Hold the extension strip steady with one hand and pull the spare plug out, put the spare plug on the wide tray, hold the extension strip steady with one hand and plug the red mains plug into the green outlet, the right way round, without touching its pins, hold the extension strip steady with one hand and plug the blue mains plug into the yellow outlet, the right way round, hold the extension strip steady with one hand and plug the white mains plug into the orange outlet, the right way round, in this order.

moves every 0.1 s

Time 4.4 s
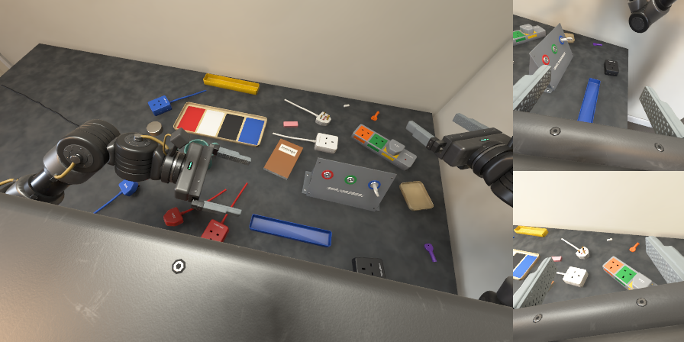C561 R606606339482534593598500519110e618629234 L496612299594530486485500401110e380615285

R500500500500500500460 L500500500500500500474
R491503511498501500460e503496508 L502504513
R476508528495502500460e500495527 L506509533
R467513540492503500469 L508513549
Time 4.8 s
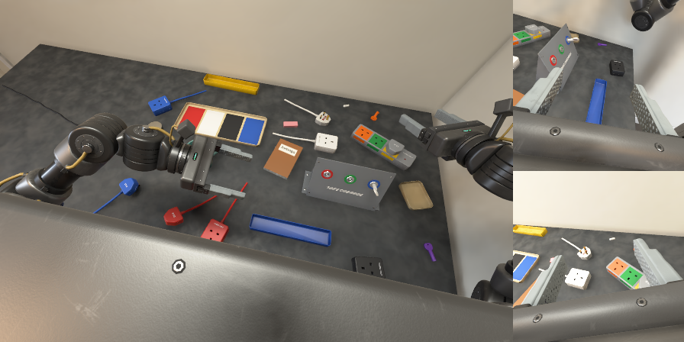C561 R599608347484538591599501517076e618627240 L498615309594530486485500401084e382615288

R464514543491504500500 L508515553
R463513541491504499500 L508515552500500501500
R462513538492504499500e467497547 L508515550501499503500
R462513536492504499500e463498543 L509515549501499505500
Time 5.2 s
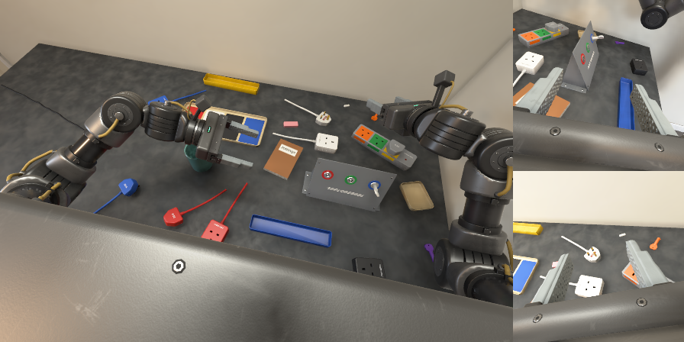C562 R586613361489548587599502512066e608626260 L501621327594532486485500401084e391615299

R460514536491504500500e462495540 L509516551501499507500
R458515535490504500500e464492537 L508517552501499509500
R457516533490504500500e468490533 L507517552502498509500
R455516528490504499500e472488530 L507516551502498509500
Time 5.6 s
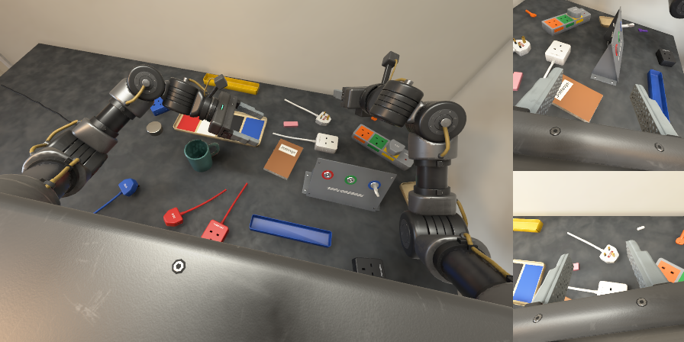C562 R566621378494561579600502505066e593623276 L505629352589543488486500401084e402609313

R453516524489505499500 L508516550502499510500
R451517519489505500500 L508516550501499510500e528468536
R450518515489505500500 L508516551501498510500e531465535
R447519510488505500500 L508517553502498510500e540463533
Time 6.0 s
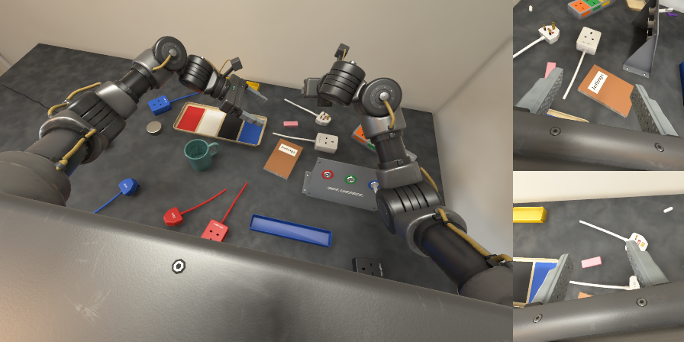C562 R545628386500574568600502497066e581616289 L509635374583555489487499401084e415597329

R447518505488506500500 L508517551502499509500e548457532
R447518500488505500500 L505512538502499507500e538464523
R448518497487505500500 L501504518
R460513495490504499500 L500501503
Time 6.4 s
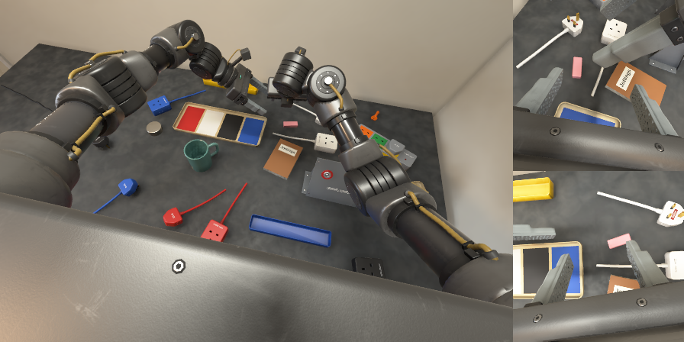C562 R522636386505585552599500490066e562608297 L510640387578561490488500401084e430583338

R479504497
hold
R503500500
hold
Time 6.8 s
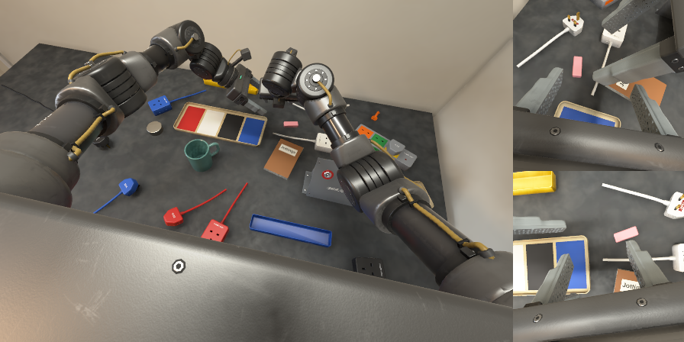C561 R520637386506586551599499489066e559606299 L510640387578561491488500401084e430583338

hold
B500500499
B502500492
B505500480
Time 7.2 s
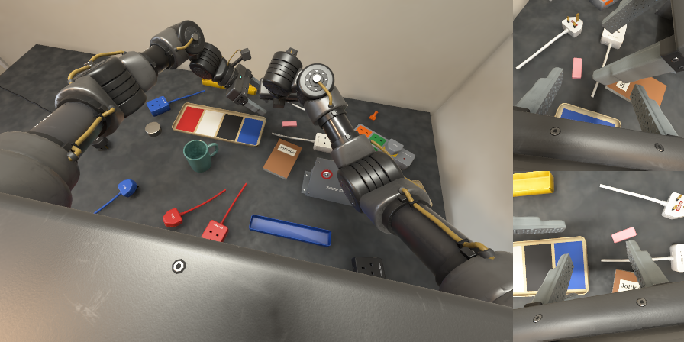C561 R521637386507586551599499489066e559606299 L511639387579561491488500401084e430583338

L503500501 B508500466
R504501501 L504501501 B512500454
B515499444
L502500500 B516499435
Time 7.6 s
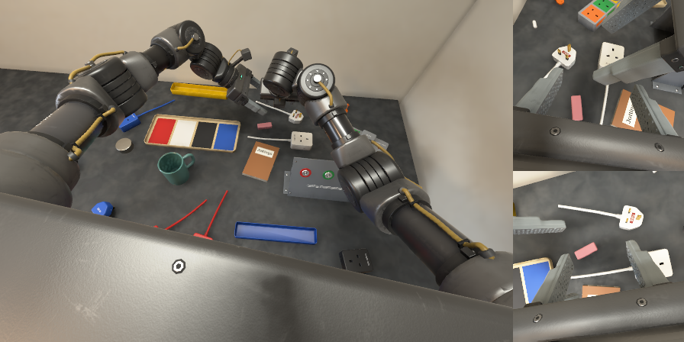C561 R521637386506586551599499489066e559606298 L511640387579561491488500401084e430583338

R501500500 B517499430
B519499427
B519499426
R501500500 L501500500 B518499425
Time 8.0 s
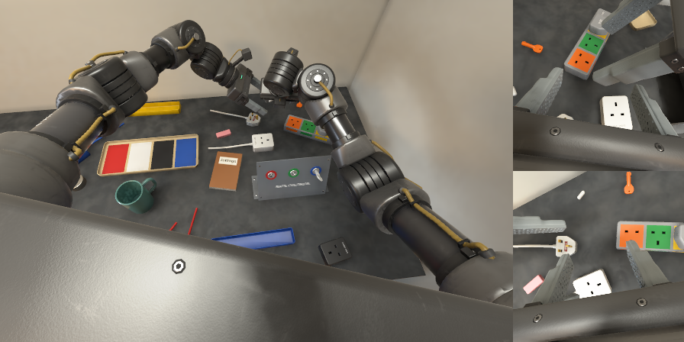C562 R521637386506586551599499489066e557606299 L511640387578561491488500401084e427583335

B517499431
L500499499 B516499437
B514499446
B511499457
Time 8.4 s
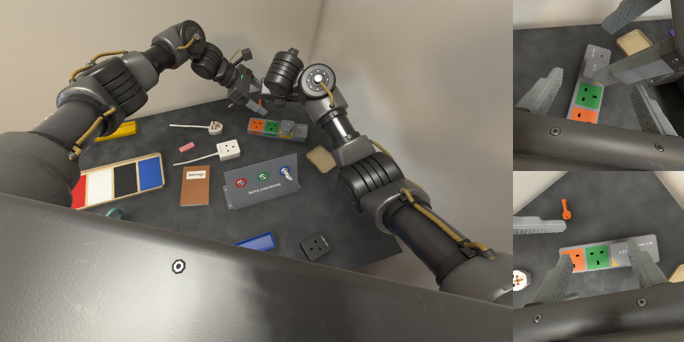C562 R521637386506586551599500489066e557606298 L511640387578561491488500401084e428583336

R498499499 L498499499 B508499469
R497499499 L497499499 B505500482
hold
R497499499 L497499499
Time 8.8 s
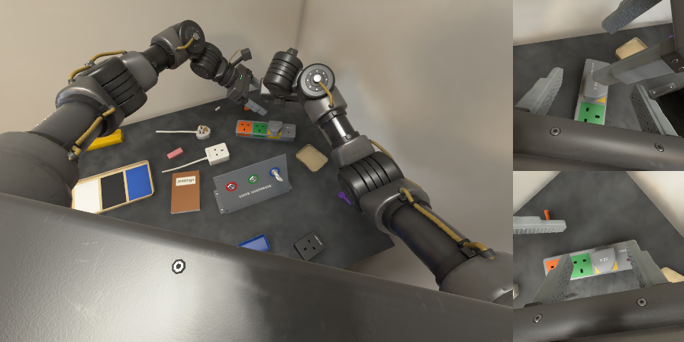C562 R520637386506586551599500489066e559606298 L510640387578562491488500401084e430583338

hold
hold
hold
hold
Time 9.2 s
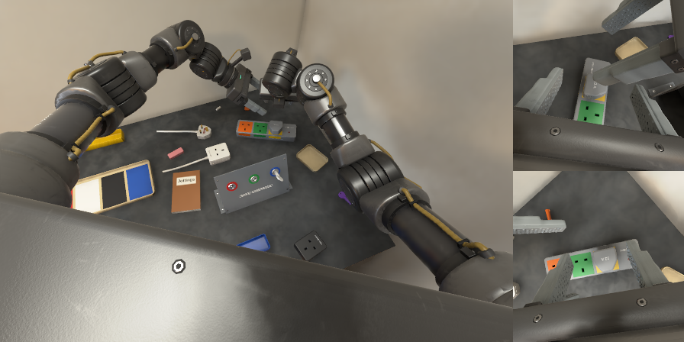C562 R520637386506586551599500489066e559606298 L510639387578561491488500401084e430583338

R500503500e500504500 L500503500e500504500
R499510499e500511500 L499510500e500511500
R500519500e500518500 L500519500e500518500
R500525501e501522500 L500525500e501522500
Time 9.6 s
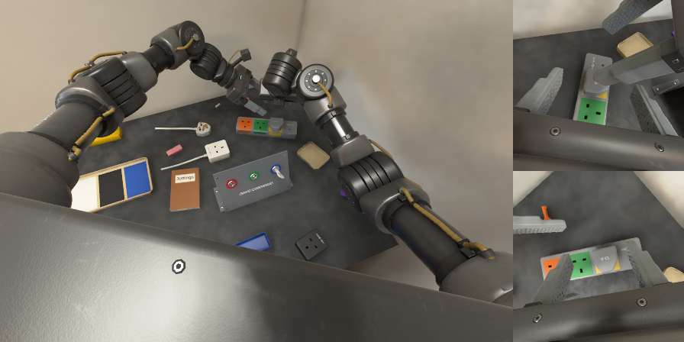C561 R520637386506586551599499489066e559605299 L510640387578561491488500401084e430582338

R501527500e502522500 L501527500e502523500
R500525499e501522500 L500525500e502523500
R500521499e500522500 L500521500e500522500
R500518500e499522500 L500518500e498521500
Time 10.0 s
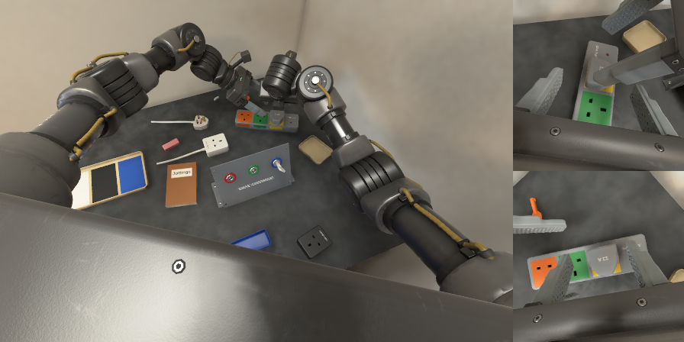C561 R520638386506586551599499489066e559605298 L510641387578561491488500401084e431583338

R500514500e498521500 L500514500e497519500
R500507500 L500507500
hold
hold
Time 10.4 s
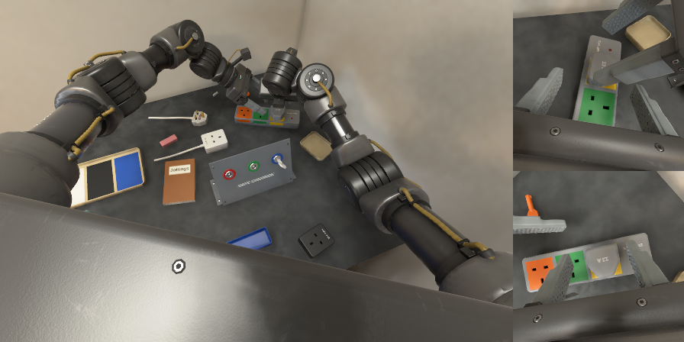C562 R520637386506586551599500489066e559606298 L510639387578561491488500401084e430583338

hold
hold
R500505499 L499512498
R500508498 L498522496
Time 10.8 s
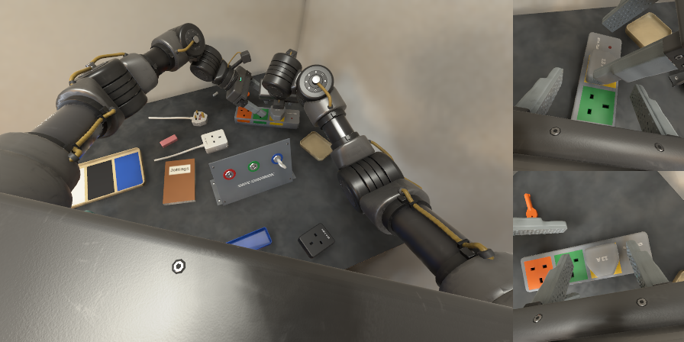C561 R520638385506586551599499489066e559606298 L510643386578561491488500401084e430584338

R500510498 L499526495
R500509498 L500522497500499500500
R500509498 L500520499
R500509498 L499517500e503502500
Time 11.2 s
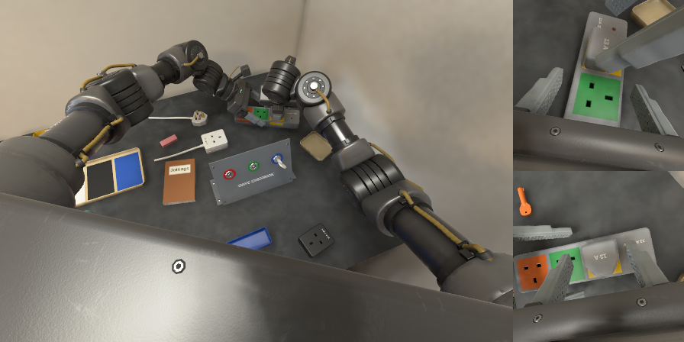C561 R520642385506586551599499489066e560607298 L510652385579561491489500401084e432588337

R500506498 L500510500
hold
hold
L500500500500500500464
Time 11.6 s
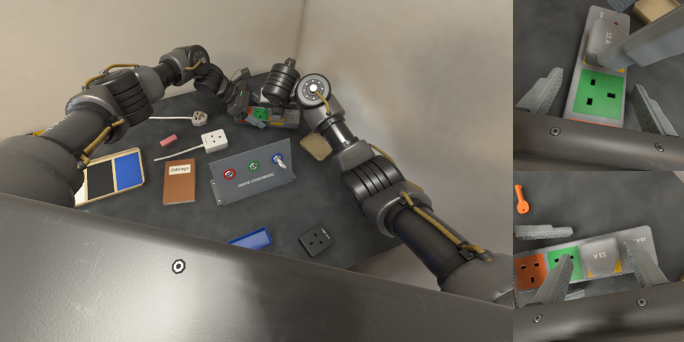C561 R520643384506586551599500489066e561608297 L510653385579561491489500401084e433588337

L500500500
hold
hold
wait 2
L500501500500500501500
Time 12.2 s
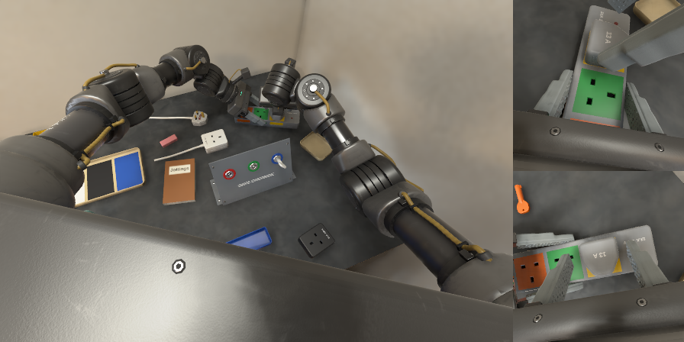C561 R520643384506586551599499489066e561608297 L510654385579561491489500401061e433588337

L499504499
L499509499499500503500
L498514498499500504500
L498518498e505501500
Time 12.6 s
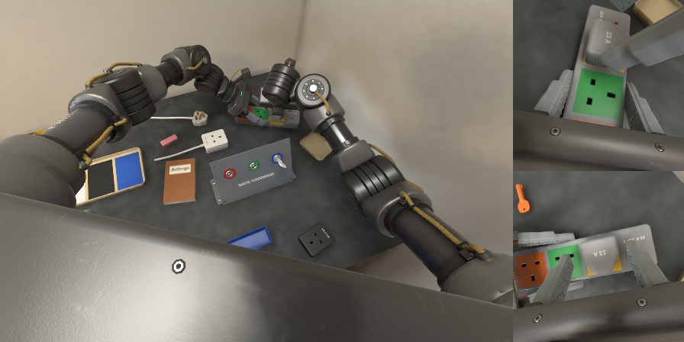C561 R520643385506586551599499489066e561608298 L510654386578562491489500401061e434587338

L498519498499500504500e503501500
hold
hold
hold
hold
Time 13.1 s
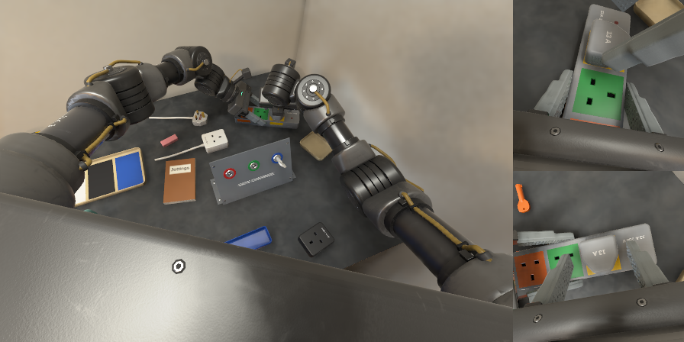C561 R520643385506586551599499489066e561608298 L510654386578562491489500401061e434586339

R501502504
R501503506
hold
hold
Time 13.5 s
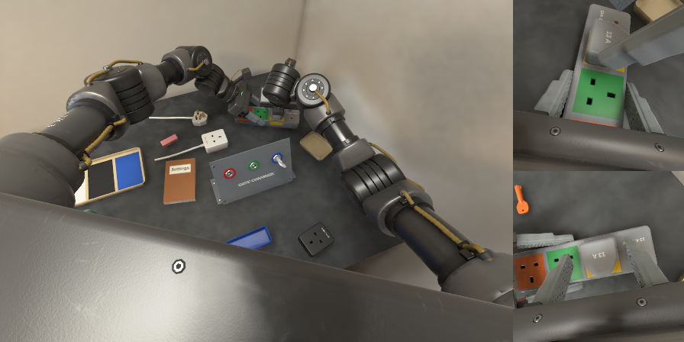C561 R520643386506586551599499489066e561608299 L510654386578562491489500401061e434586339

R500502503
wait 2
R500506503500500501500
R500512503
R500516503
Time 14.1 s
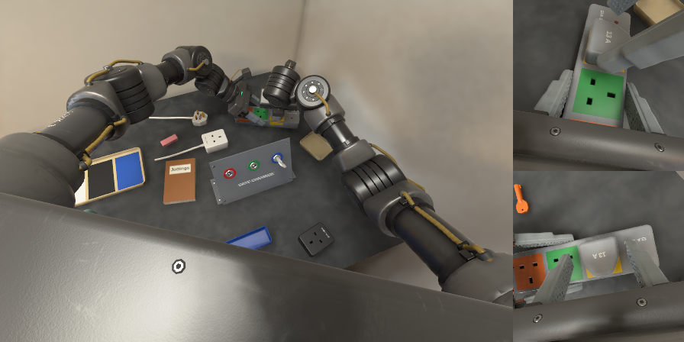C561 R520644386506585552599500489066e562608299 L510654386578562491489500401061e434586339

R500516503499500500500
R500511503
R500506503
hold
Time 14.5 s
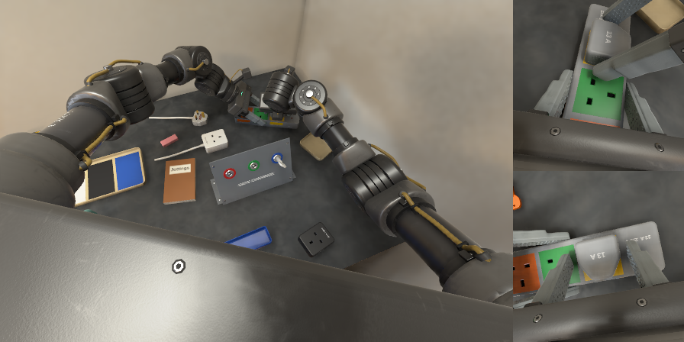C561 R520649386506586551599500489066e562608299 L510654386578562491489500401061e434586339

R501502502500500500467
R500502502
hold
hold
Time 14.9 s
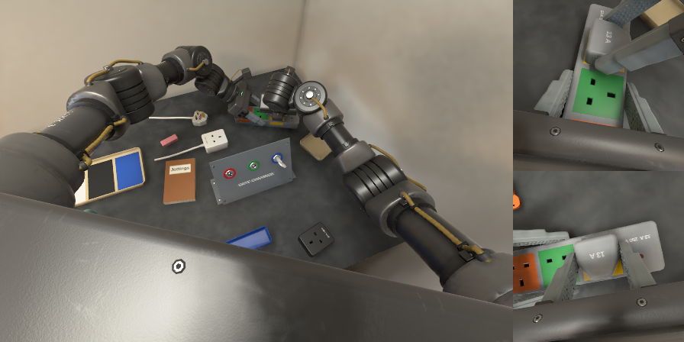C561 R520649386506585552599500489051e562608298 L510654386578562491489500401061e434586339

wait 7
R499502503
hold
hold
R498497503500500501500
R498493503501500501500 L498518498
R498492503502500503500
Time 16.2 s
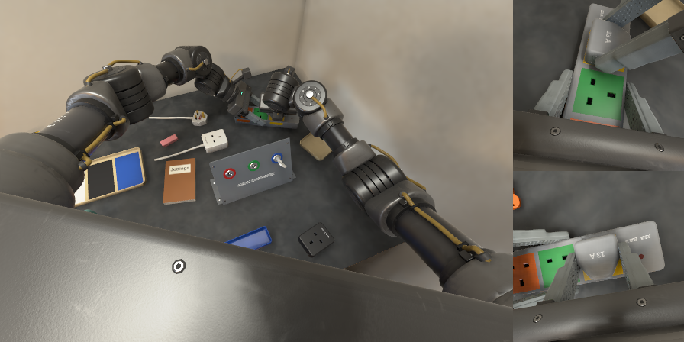C561 R520649386506586551599500489048e562608298 L510654386578562491489500401061e434586338

R499491503502500505500
R498491502
L498518497499500503500
R497491502501500497500
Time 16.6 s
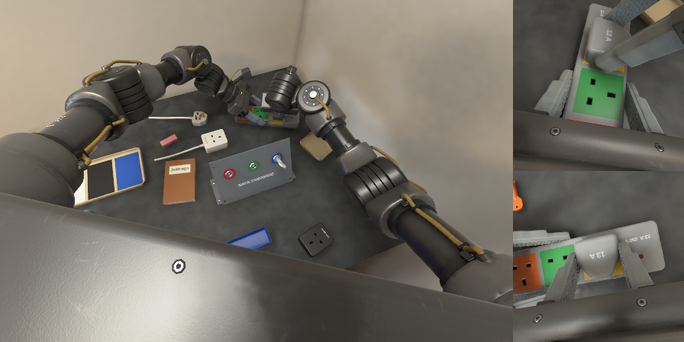C561 R520648386503586552599503489048e563609297 L510654386578562491489500401061e433586338

R496491501501500493500
R496493501
hold
R499496501501500505500
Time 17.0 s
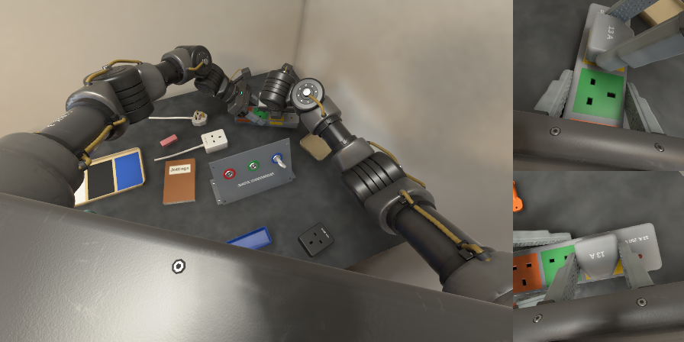C561 R520647386508585552599497489048e561607299 L510654386577563491489500401061e434586338

R500496501501500508500
R499496501501500506500
R498500501
R497503501500500499500
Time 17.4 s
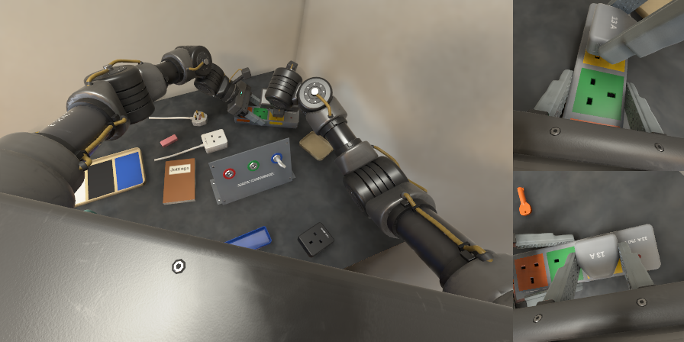C561 R520644386503585553599504489048e562609298 L509654387577563491489500401061e434586339

R496503501500500498500
R497503502500500499500
hold
hold
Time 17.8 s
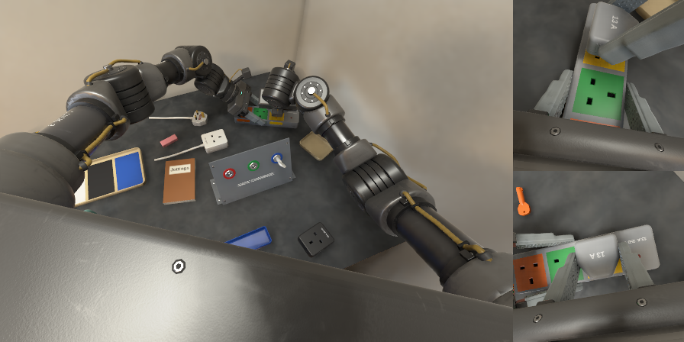C561 R520644386506584553599500488048e562608299 L509654387577563491489500401061e434586339

R498499502498500501500
R499495502497500500500
R500494502
R503495501 L498516497
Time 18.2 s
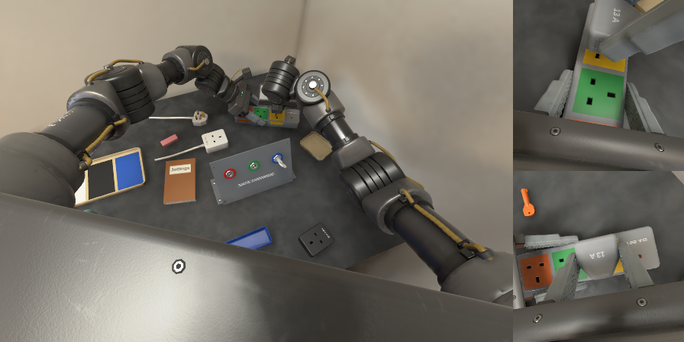C561 R519641386506585552599501488048e561607299 L510654387577563491489500401061e435586339

R502492501499500500500 L499510498499500500500
R501489502 L499503500500500499523
R500487502 L499502500500500498500
R500485501 L499500500
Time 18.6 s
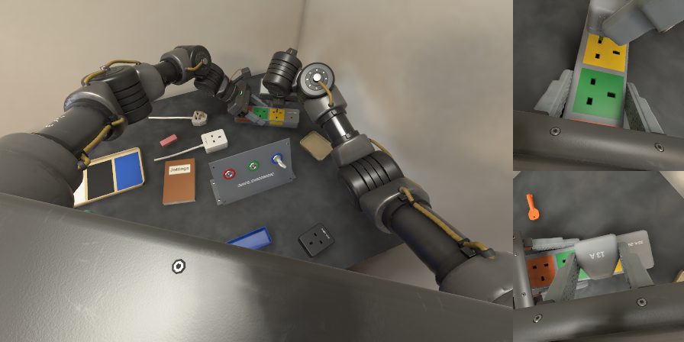C561 R520636386505586551599501488048e559606299 L510654386578562491489500401061e433586337

R500483499 L500494499
R500483499 L501485499
R500481499 L500479499
R500480500 L500475499
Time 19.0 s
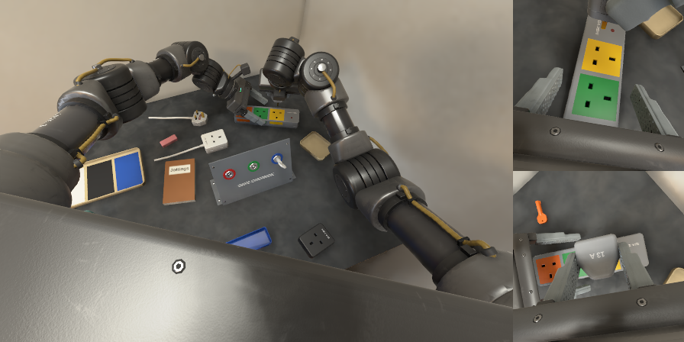C561 R520628386505586551599500489048e556604299 L509649386578562491489500401084e429585338

R500479500 L501466500
R500481500 L500457500
R501488500 L500450499
L500451498
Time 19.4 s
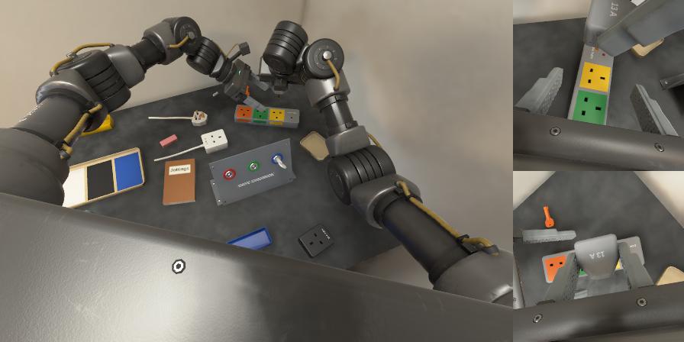C562 R520621386506586551599500488048e553602300 L510632385578561492489500401084e422578339

L501469499
L501489499
hold
R500500500
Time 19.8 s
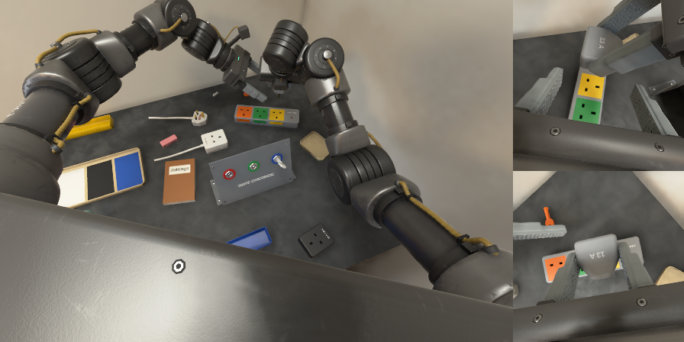C562 R520621386506586551599500488048e553602300 L510624385578562491489500401084e420575339

L500500500
hold
R500499498
R500499497 L501500500
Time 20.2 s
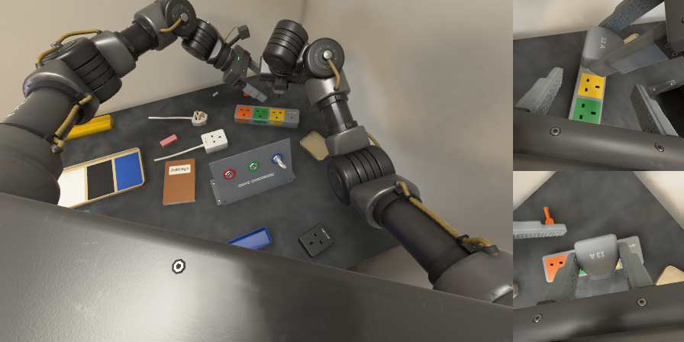C561 R520621385506586551599500488048e552602300 L510624385578561491489500401084e421575340

R500498497
hold
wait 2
B500500501
B499500506
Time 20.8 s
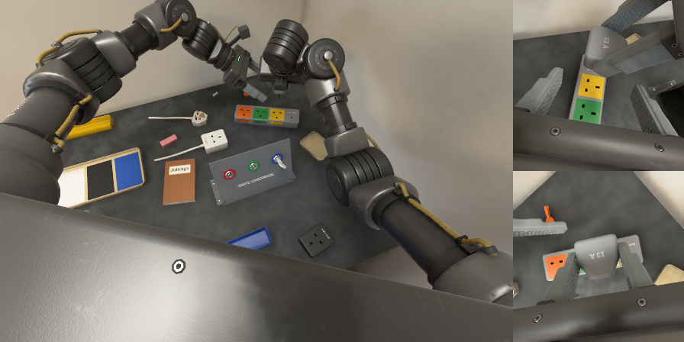C561 R520620385506586551599500488048e552603300 L510624385578561491489500401084e421575340

B498500514
B497500523
R498500499 L498499499 B496500532
B495500540
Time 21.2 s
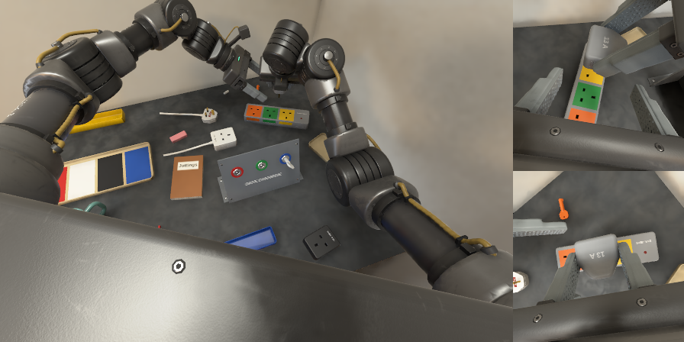C562 R520620385506586551599501488048e551603300 L510624385578561491489500401084e419575338

L498500500 B494500547
R499499500 B493500554
B492500560
B491499565
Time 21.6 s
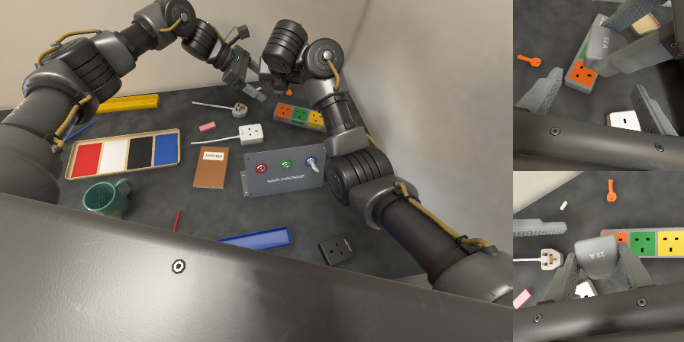C562 R519620385506586551599500488048e552602300 L510624385578561491489500401084e420575339

L499499499 B490499571
R499499499 B490499575
L499500499500499500500 B490499578
B489499580
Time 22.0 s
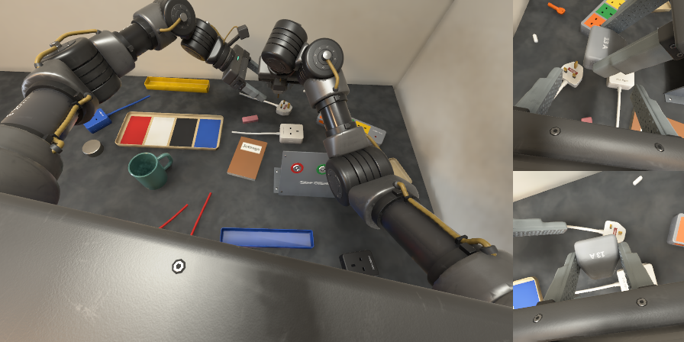C562 R519620385506586551599500488048e552602300 L509624385578561492489500401084e420575339

B489499581
B489499582
B489499584
R500500500500499500500 B489499582
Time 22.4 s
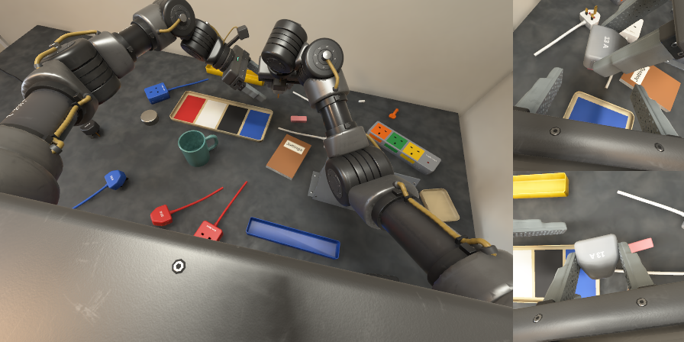C562 R519620385506586551599500488048e552602300 L509624385578561492490500401084e420575339

B489499578
B490499577
R501499499 L501499499 B490499573
B491499567
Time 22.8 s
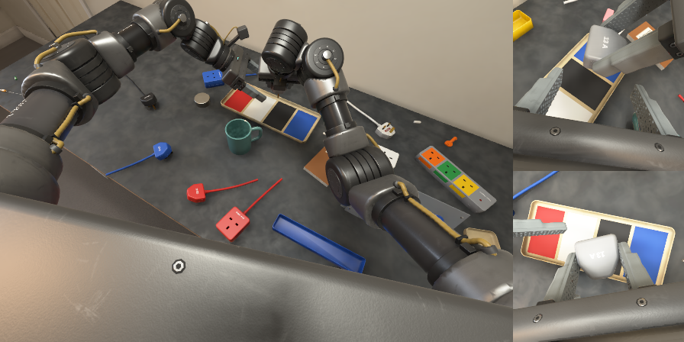C562 R519620385505586551599500489048e552602300 L509624385579561492490500401084e420575339

B492499563
B493499556
L502500500 B493500549
R502500499 B494500542
